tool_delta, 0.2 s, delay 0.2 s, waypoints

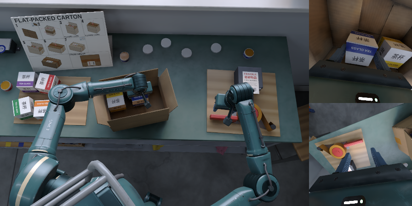R 281 1007 293, -1 100 2, -99 -1 12, 60. L -74 1176 417, -6 99 11, -97 -4 -23, 79. Base. Camera 1265, 0 95 30, 100 0 0

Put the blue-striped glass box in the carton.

R500500500500500500500 L499461498500500500497 B500500500
